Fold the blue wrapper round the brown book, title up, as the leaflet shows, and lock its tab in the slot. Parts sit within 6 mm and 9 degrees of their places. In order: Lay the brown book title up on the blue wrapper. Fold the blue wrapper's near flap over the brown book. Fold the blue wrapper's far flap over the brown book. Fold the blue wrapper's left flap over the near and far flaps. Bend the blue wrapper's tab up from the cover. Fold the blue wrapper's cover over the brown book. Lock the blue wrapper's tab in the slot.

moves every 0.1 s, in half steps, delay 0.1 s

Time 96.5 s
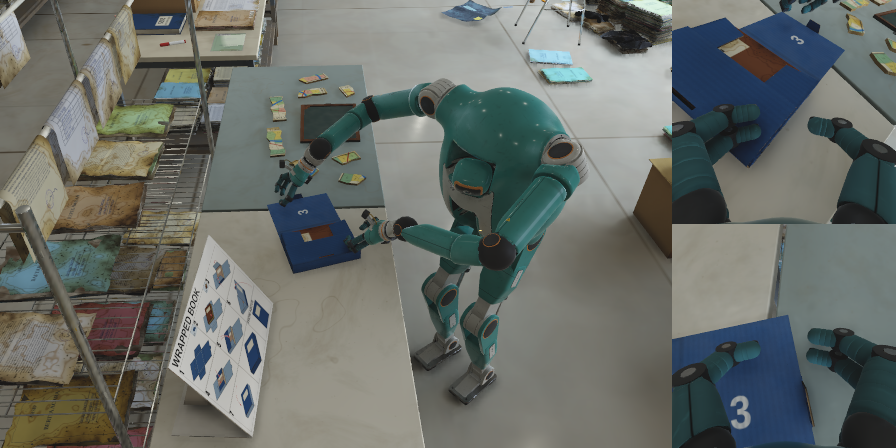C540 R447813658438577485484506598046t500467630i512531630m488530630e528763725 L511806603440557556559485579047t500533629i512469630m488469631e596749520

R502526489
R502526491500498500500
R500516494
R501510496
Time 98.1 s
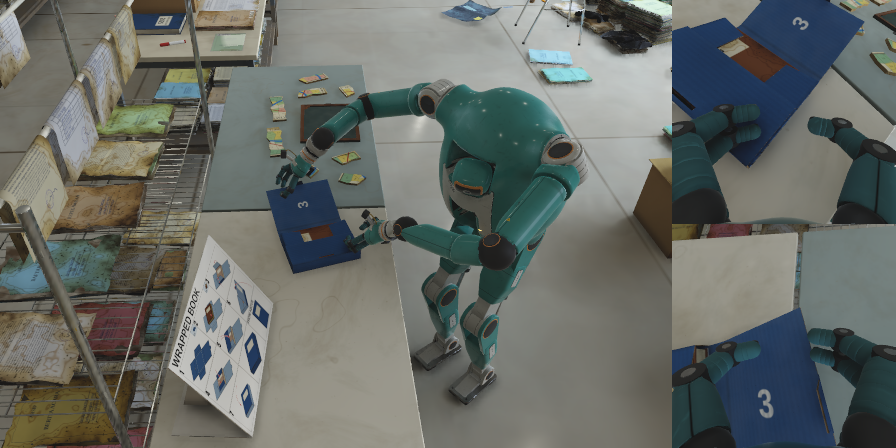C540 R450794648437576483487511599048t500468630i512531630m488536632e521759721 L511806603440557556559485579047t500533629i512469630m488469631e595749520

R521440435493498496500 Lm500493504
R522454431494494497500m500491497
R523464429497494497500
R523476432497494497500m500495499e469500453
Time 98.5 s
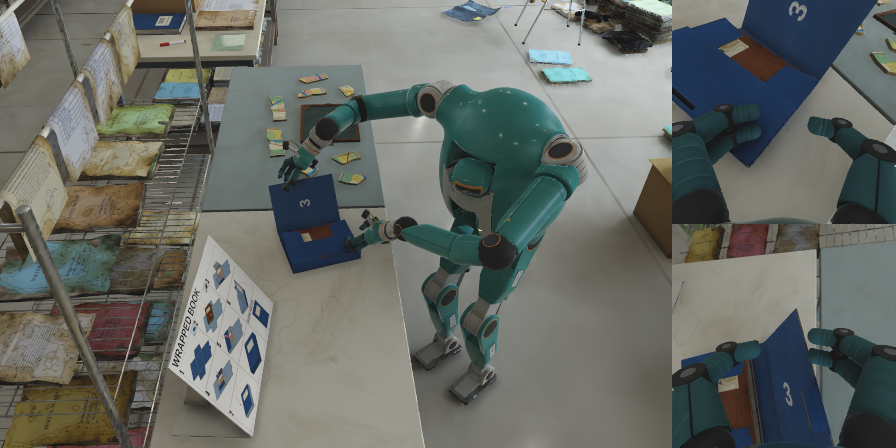C540 R454781634439576479485515598045t500468630i512531630m488529629e514758712 L511806603440557556559485579047t500533629i512469630m488469631e596749520

R520482442499490499500m500498500
R511478473501484501500m500500501 Lm500492503
R503472506504480501500t500498502i500505505m500505507
R502484531503480503500t500494509i500513516m500516518
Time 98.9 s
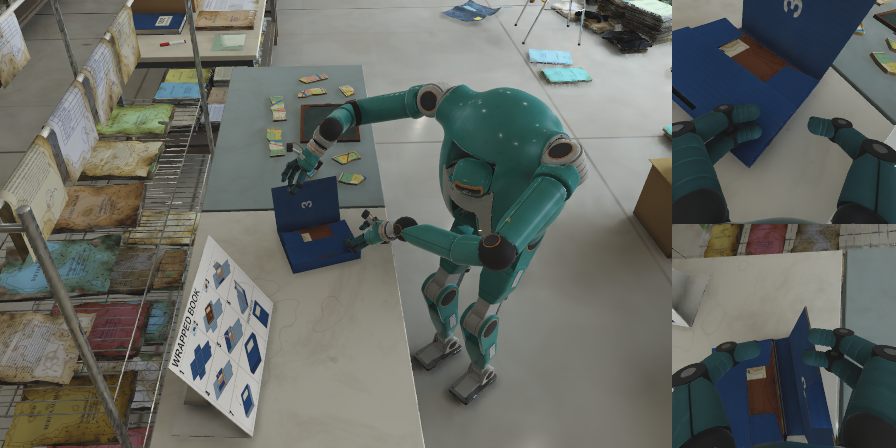C540 R458776626441576474476514596044t500467630i512531631m488526629e511756710 L511806603440557556559485579046t500533629i512469630m488469631e596749520

R505504548502484507500t500485515i500512514m500516515
R509520570501484511500m500511508e566510579
R512528591501480514500i500505503m500508503e594526590
R514532604501478517500e613522593
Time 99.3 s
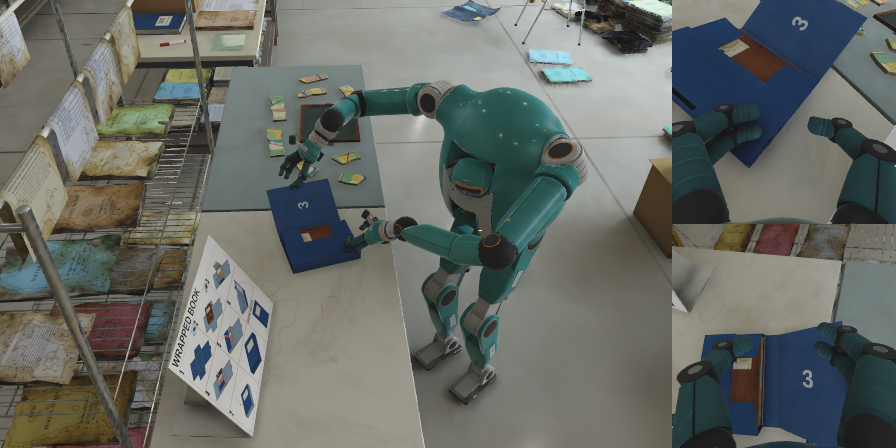C540 R459777638440573467463511592074t500453645i512544645m488543645e524757726 L511806603440557556559485579046t500533629i512469630m488469631e596749520

R515532605502478518500i500503501
R514530604502478518500t500499499
R514534604502478515500t500499500 Lm500492502
R514540604501478517500
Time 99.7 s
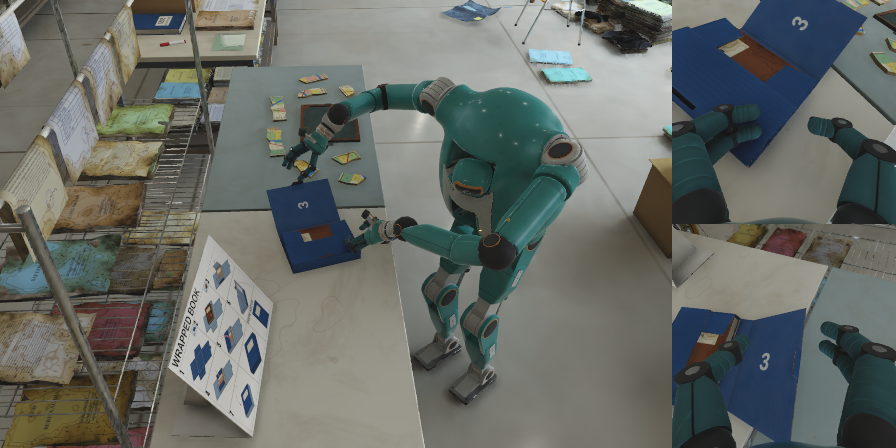C540 R463783661437565457447504585079t500452645i512548647m488548647e550757743 L511806603440557556559485579047t500533629i512469630m488469631e596749520

R515546597501476520500
R515556576503476521500
R514562553502476518500
R513570536502476518500
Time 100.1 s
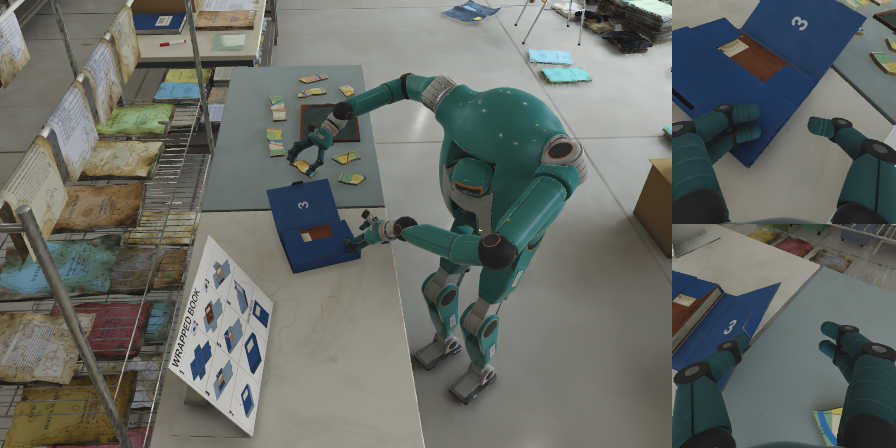C540 R466793679437557447433495574080t500451645i512548647m488548647e565750750 L511806603440557556560485579047t500533629i512469630m488468630e595749520

R510572525504478520500e528538490
R509572517502480518500e543600464
R510564507502480515500e544606454
R509552502502482513500e526576459
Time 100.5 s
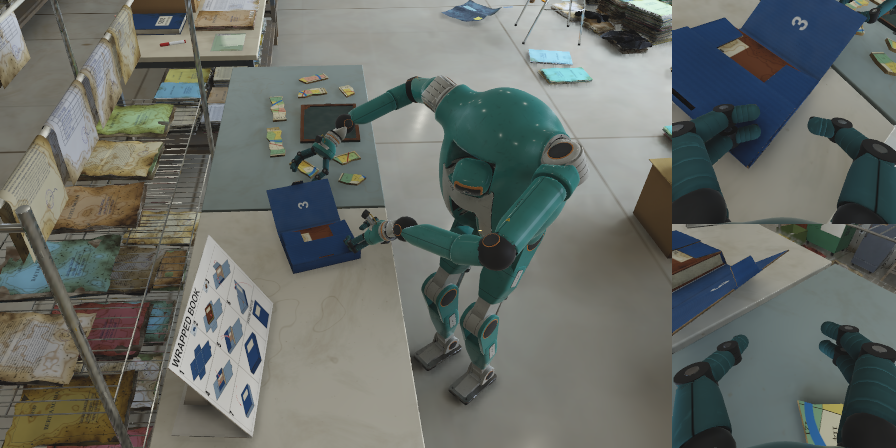C540 R469808684439549438424485563080t500451645i512548647m488548647e573765744 L511806603440557556560485579047t500533629i512469630m488469630e595749520

R504532501502490507500 Lm500493503
R501514499502496504500
hold
hold
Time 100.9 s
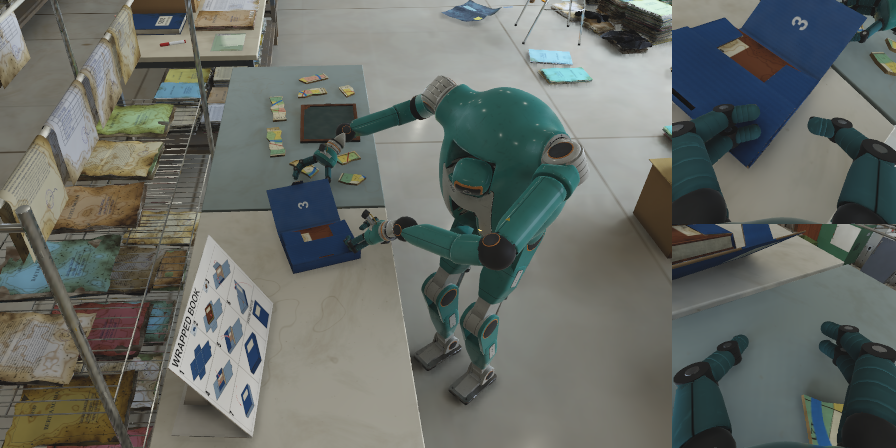C540 R470813684440546434421480558080t500451645i512548647m488548647e575771741 L511806603440557556560485579047t500533629i512469630m488469630e595749520

Lm500493504
hold
hold
R517500467
R533494436500500497500
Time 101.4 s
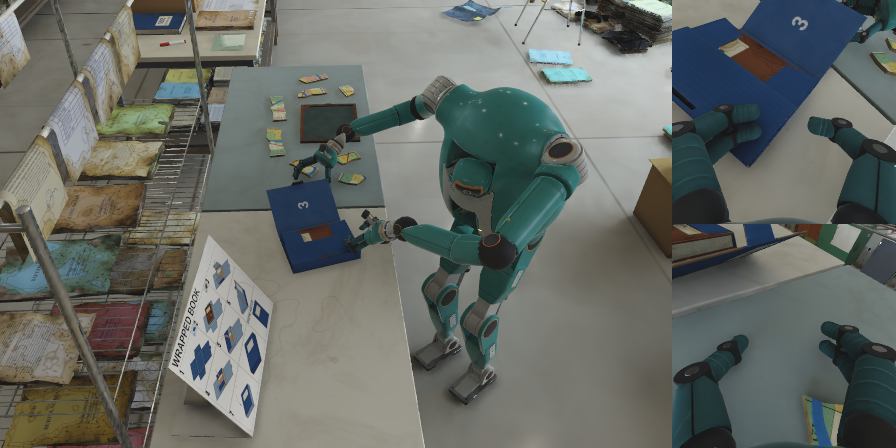C540 R471813681441547435421480558080t500451645i512548647m488548647e575770742 L511806603440557556559485579047t500533629i512469630m488469631e596748520

R540474426
R537460431
R536476430
R533504430
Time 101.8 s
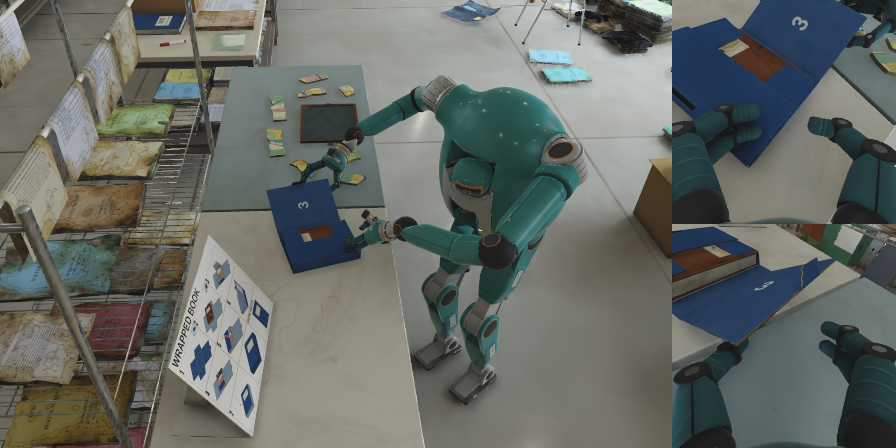C540 R480808666441548435421481558080t500451645i512548647m488548647e575765744 L511806603440557556559485579047t500533629i512469630m488469631e596748520

R528522433
R525526436 Lm500492503
R521522441
R514512448
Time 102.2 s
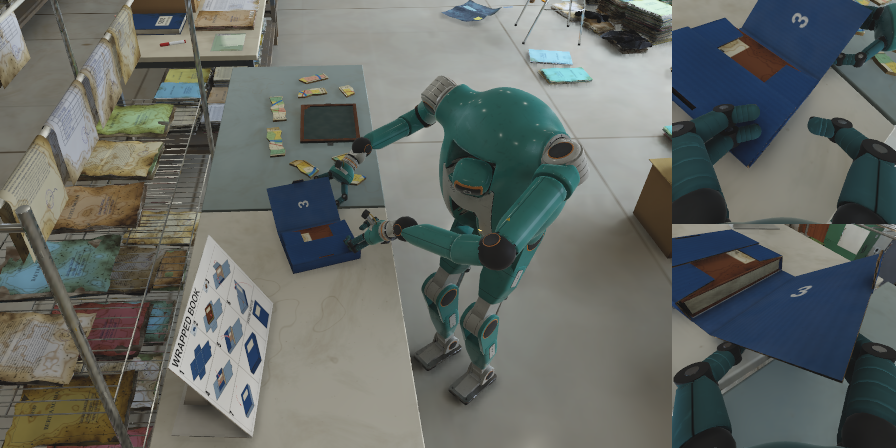C540 R485812652441547435421481558080t500451645i512548647m488548647e579779735 L511806603440557556559485579047t500533629i512469630m488469631e596749520

R511498461500500500500
R507484471
R507474474t500498500
R506464473
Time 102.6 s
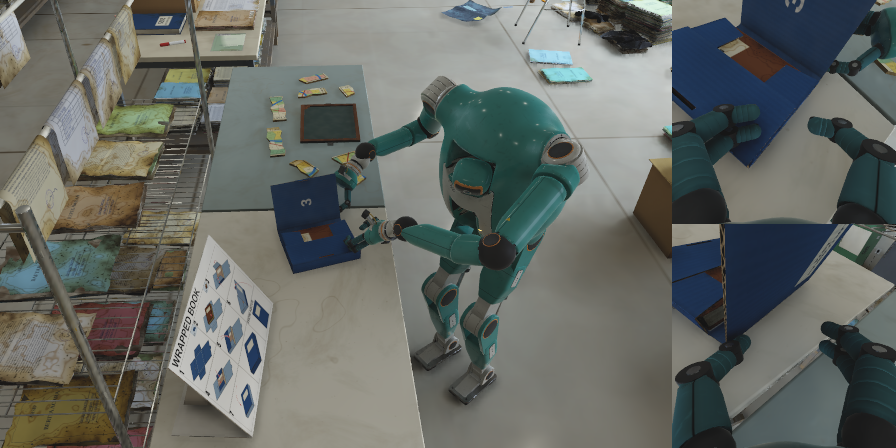C540 R487810646441548435421480558077t500454645i512548647m488548647e581784729 L511806603440557556559485579047t500533629i512469630m488469631e596749520

R507466466500496500500t500495500
R508472461500492500500t500495500
R506476454499486499500t500495500
R500482449499482499500t500495500 Lm500493502
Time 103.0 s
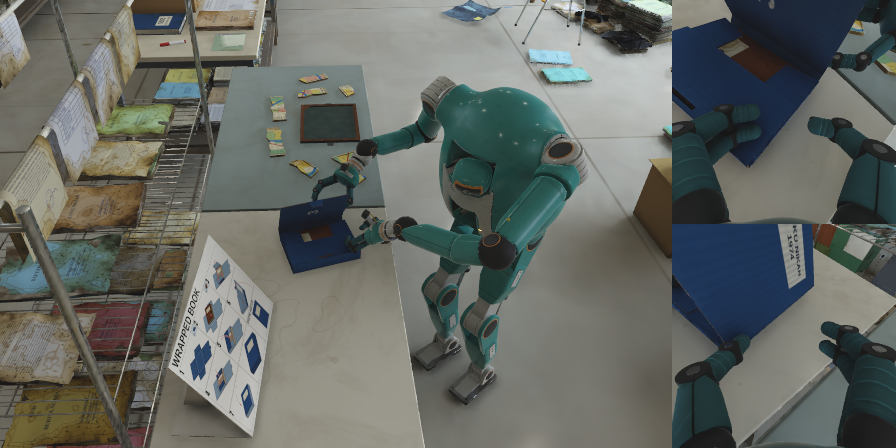C540 R489803638445548431417480553079t500452646i512548647m488548647e576786727 L511806603440557556559485579047t500533629i512469630m488469631e596749520

R490484440500480500500t500495500
R481484432500478500500
R470480422500478500500
R464476414500478500500
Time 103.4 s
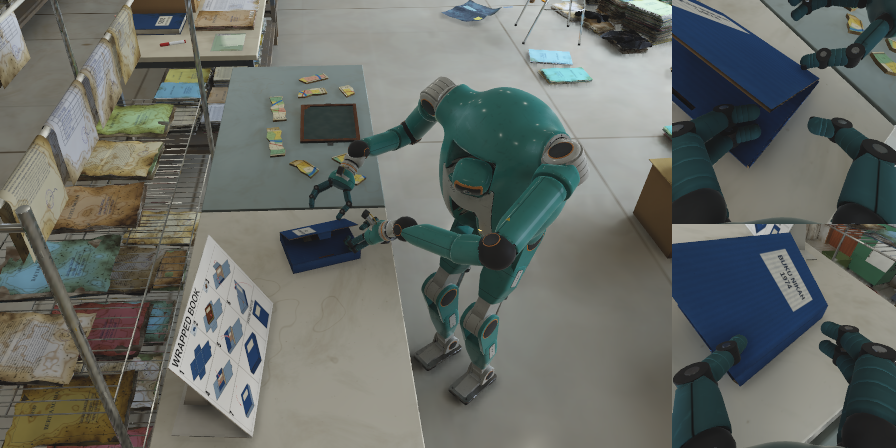C540 R486799623456547423410481539082t500449646i512548647m488548647e559787723 L511806603440557556559485579047t500533629i512469630m488469630e595749520

R464476411500478500500
R466478413500476500500
R467480420500478500500t500501500
R474484431500482500500 Lm500493503
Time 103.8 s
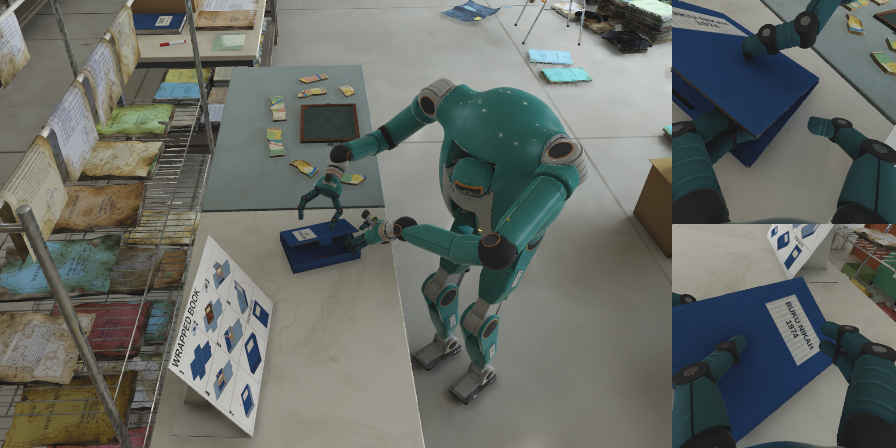C540 R479794604470547417405481523083t500448646i512548647m488548647e538785711 L511806603440557556560485579047t500533629i512469630m488469630e595749520

R483496450t500502500 L503504497
R491504468 L510498498
R496508483500500500500 L521496497
R500510492t500501500 L537494495
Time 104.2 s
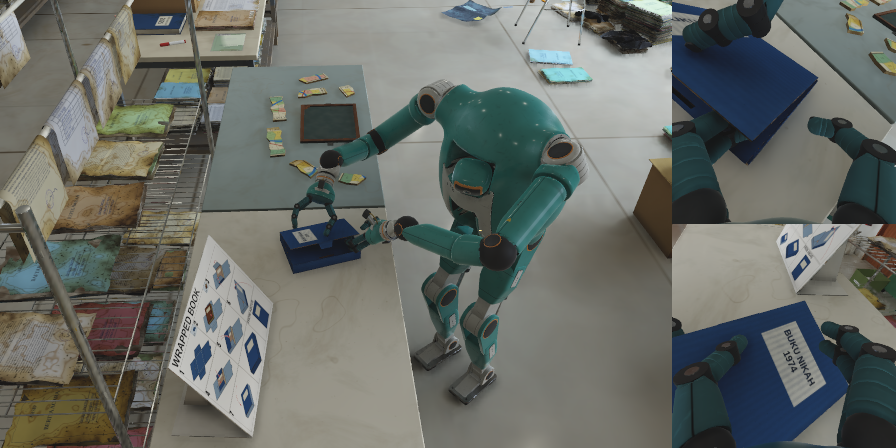C540 R477794596474547416404481519081t500450646i512548647m488548647e533785705 L513805603440557556559485579049t500533629i512469630m488464633e597749518

R500512494t500501500 L550496486m500499500
R501512496t500501500 L557498476m500501499
R503514494t500501500 L549500463m500503499
R503516494 L532496456m500505498
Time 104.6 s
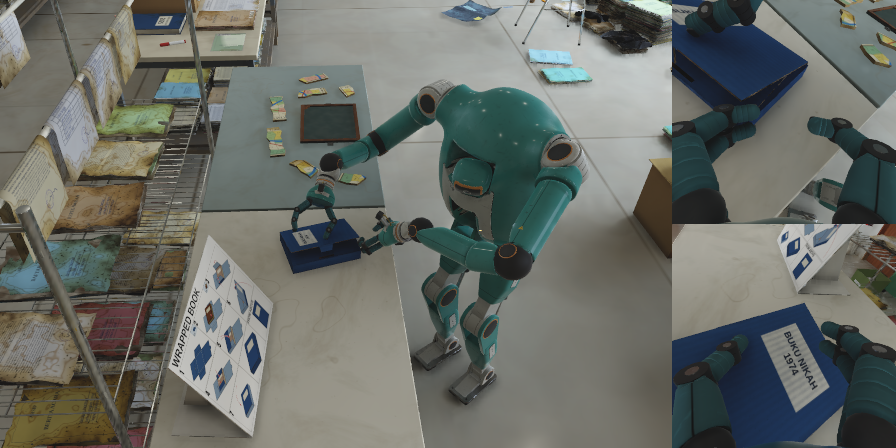C540 R477796595474547416404481519080t500451645i512548647m488548647e533786704 L523804598440557556559484579049t500532630i512469630m488464632e607750512

R501514496 L513498458m500505498
R501512496 L502500464
L499502480e500478492
L498500493m500501500e497488497
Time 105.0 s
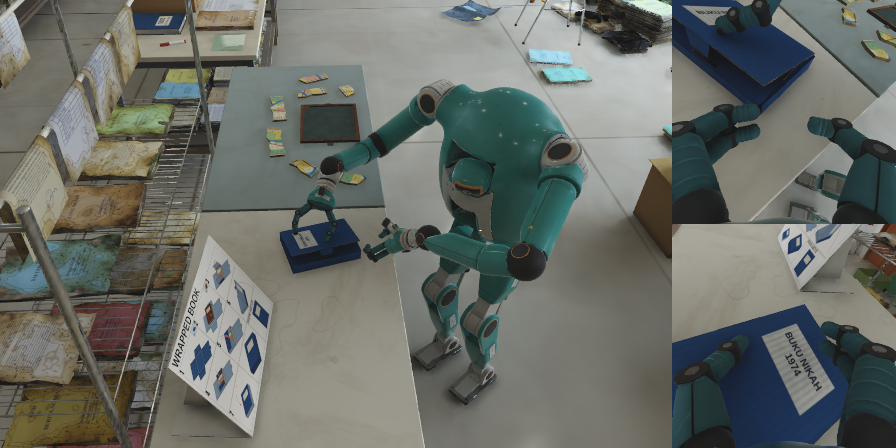C540 R477798594474547416404481519080t500452645i512548647m488548647e534787703 L525804590440557556559484579047t500532629i512469630m488468630e610745508

Le499498499
hold
Rt500499500 L500502500
hold
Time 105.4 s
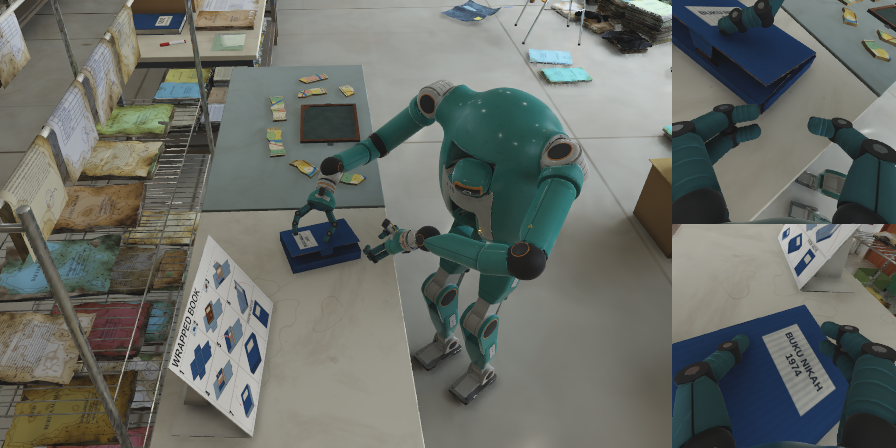C540 R477798594474547416404481519080t500451645i512548647m488548647e534787703 L525804590440558556559484579047t500533629i512469630m488469630e610745508

hold
R500502500t500499500
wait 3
Rt500498500
L503500503
R503502500
hold
R500502500
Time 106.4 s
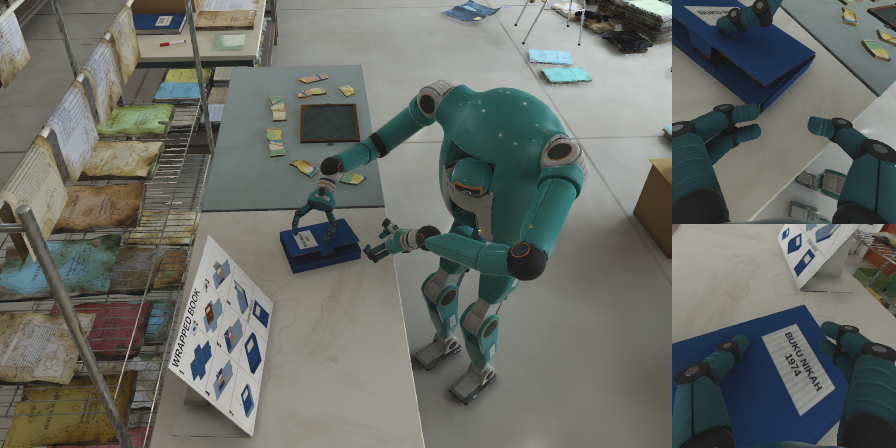C540 R478798594474547416404481519080t500451645i512548647m488548647e534787703 L525804591440558556559484579047t500533629i512469630m488469630e610745508

hold
hold
R500502500 L483524492
R500504500 L464544489
R500506500 L454544494
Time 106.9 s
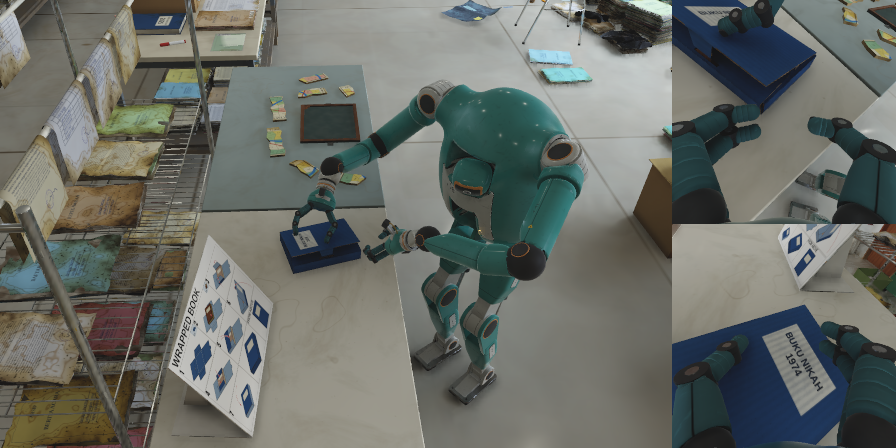C540 R478799594474547416404481519080t500451645i512548647m488548647e534787703 L523807590440558556559484579047t500533629i512469630m488469630e607745510

R500506500 L456530501
R501508499 L469518504
R501508499 L483508504
R501508499 L493502502
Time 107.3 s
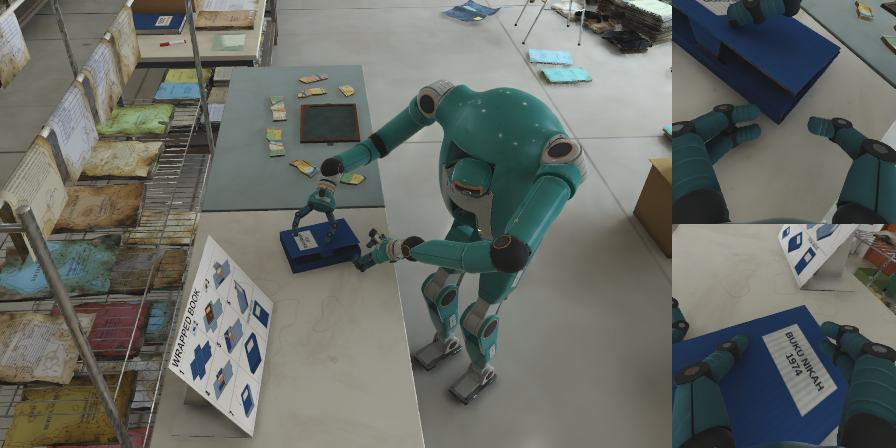C540 R478800594474547416404481519081t500450645i512548647m488548647e535788703 L515813590441558556559484579047t500533629i512469630m488469630e600744514

R500510497 L497500503
R500510497 L499502504
R500508497 L497500506
R500506497 L496500507
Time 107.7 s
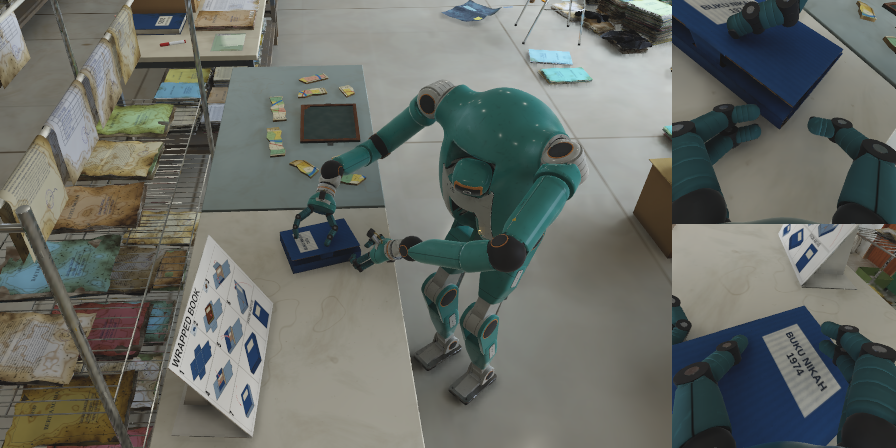C540 R478802594474547416404481519081t500450645i512548647m488548647e535788703 L514813591441558556559484579047t500533629i512469630m488469630e600745515

R501508499 L498500509
R501508499t500500499
R501510499t500501500 Li500501501
R501508499t500500501 L499500504
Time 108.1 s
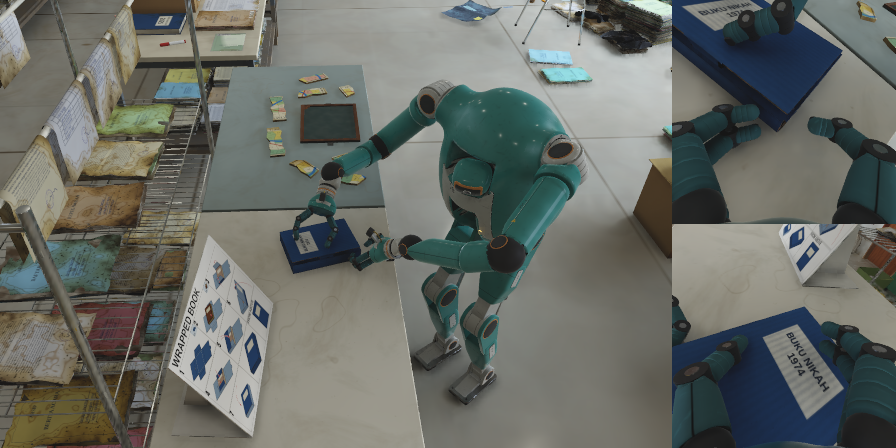C540 R478803593474547416404481519081t500450645i512548647m488548647e536789702 L514813592440558556559484579047t500533629i512468630m488469630e600746515

R500508500t500500501
R499508499
Rt500499500
R500506500
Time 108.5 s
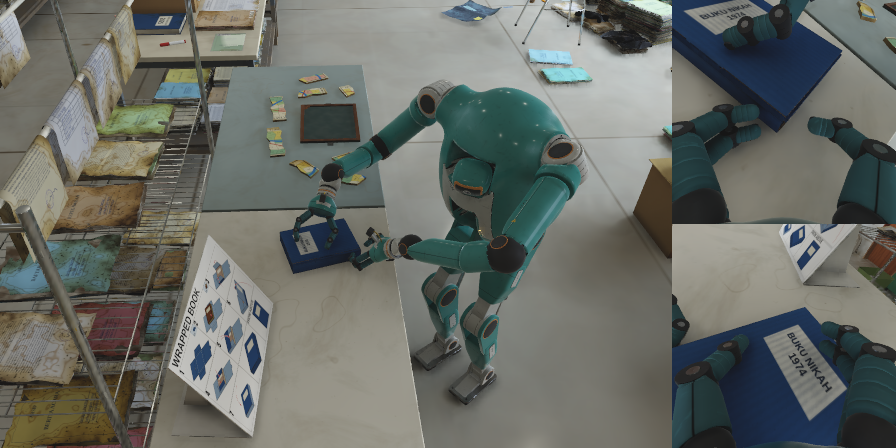C540 R478804593474547415404481519080t500451646i512548647m488548647e536789702 L514813592440558556559484579047t500533629i512468630m488469630e600746515

hold
Li500502501
hold
R499502501 L500500503
R500492503 L506498497
R500478506t500493500i500505500m500505500 L514494488
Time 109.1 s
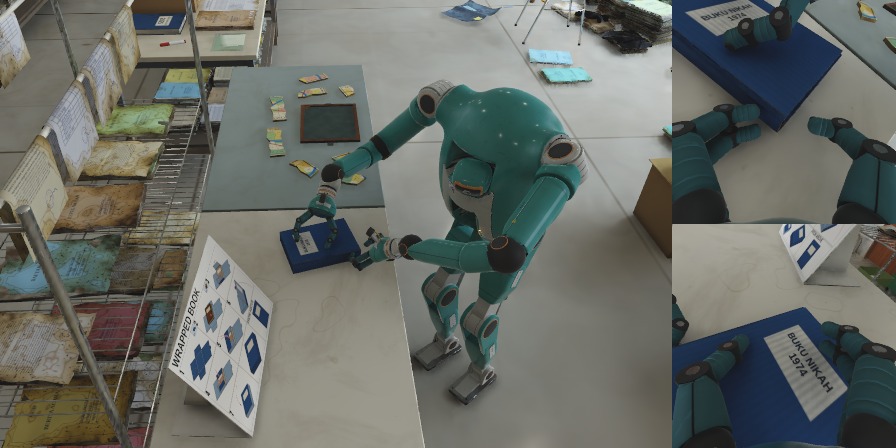C540 R478804593474547416404481519080t500451646i512548647m488548647e536789703 L514813591440557556559484579046t500533629i512469631m488469630e600746515

R501458514t500486500i500513500m500513500 L524484476
R503444527t500481500i500521500m500520500 L535476467t500502503i500495504m500495505e531470469
R502444542t500483500i500517500m500517500 L541466467t500506510i500486515m500487516e536462466
R500450554i500512500m500513500 L542458471t500517515i500478514m500480515e539460465
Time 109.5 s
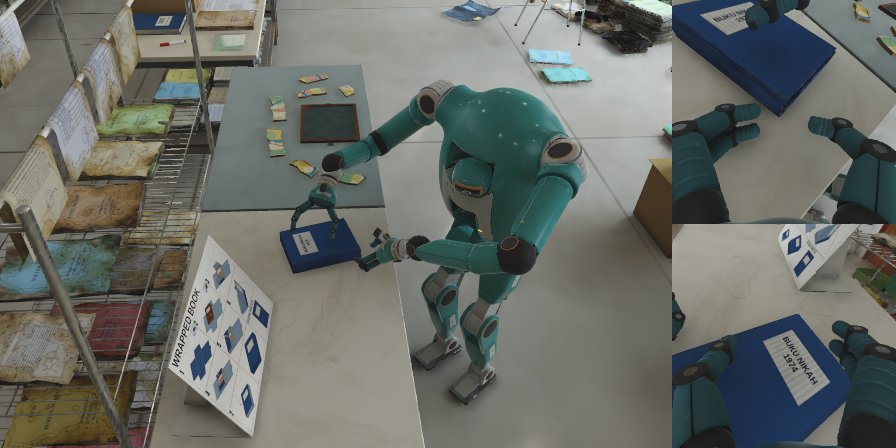C540 R478794599474547416404481519118t500432646i512567647m488567647e534785708 L521808585440558556559484579055t500535633i512464637m488463637e607741508

R499456561i500507499m500507499 L540450477t500524512i500477509m500478509e539458468
R501458565t500496500i500504500 L540446482t500527506i500475502m500475502e538456473
R501458565 L539442484t500526501i500482501m500482501e538452475
R501460565m500501500 L539444484t500518500i500489501m500489501e536450478
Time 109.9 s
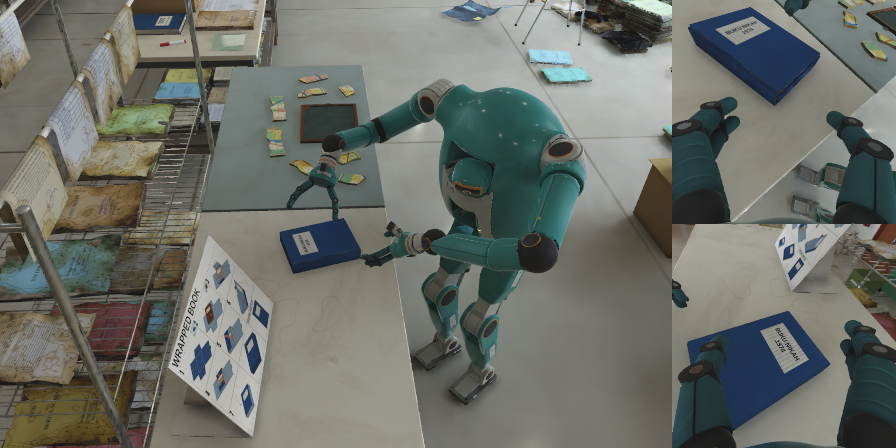C540 R478784613474547416404480519126t500425646i512575647m488573646e536778719 L530796581440558556559484579115t500566646i512434647m488434647e616732502

R499464561 L535452485i500492500m500492500e533452481
R499468555 L530456487e529456486
R499476540 L522466490e521464492
R499484526 L515480495e512476495
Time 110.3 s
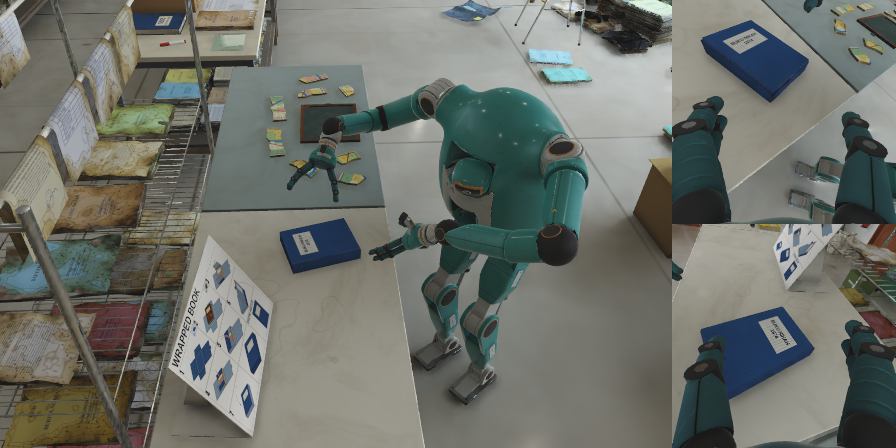C540 R478777625474547416404481519126t500425646i512574647m488574646e540772728 L537787578440558556559484579126t500575646i512426647m488426647e622723499

R499492513 L507490498e504486498
Le500496500
hold
hold
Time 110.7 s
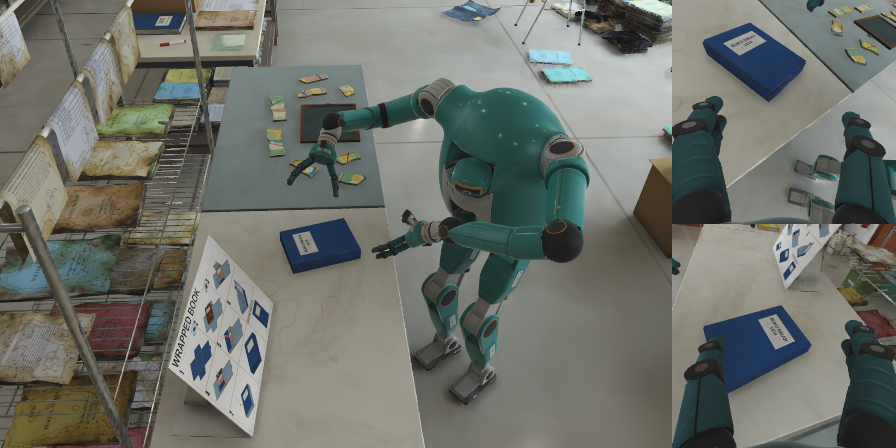C540 R478776626474547416404481519126t500425646i512574647m488574646e540772729 L537786578440558556559484579126t500576646i512426647m488425647e623722499

hold
hold
hold
hold
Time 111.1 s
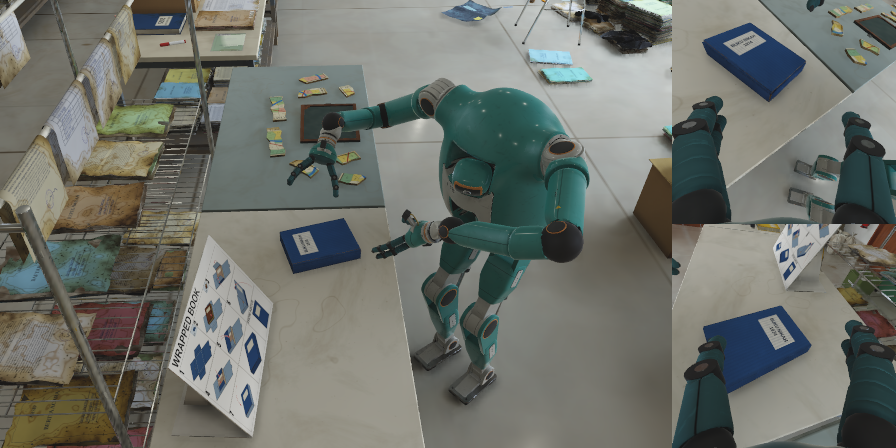C540 R478776626474547416404481519126t500425646i512574647m488574646e540772729 L537786578440558556559484579126t500576646i512426647m488425647e623722499

hold
hold
hold
hold
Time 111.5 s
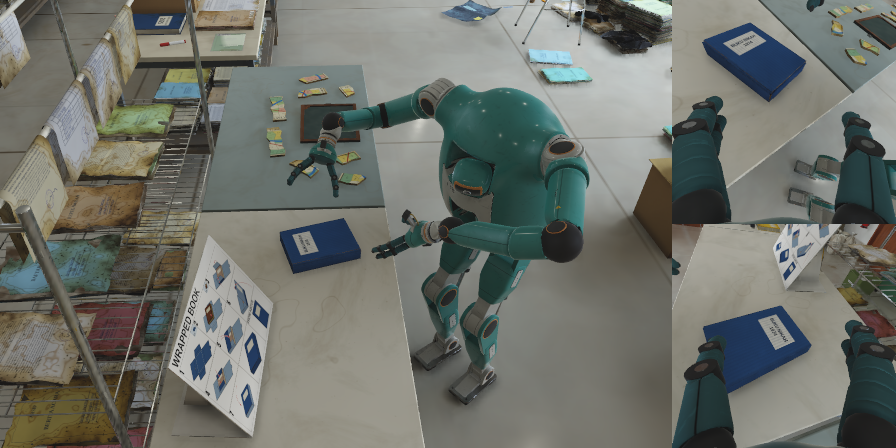C540 R478776626474547416404481519126t500425646i512574647m488574646e540772729 L537786578440558556559484579126t500575646i512426647m488425647e623722499

done
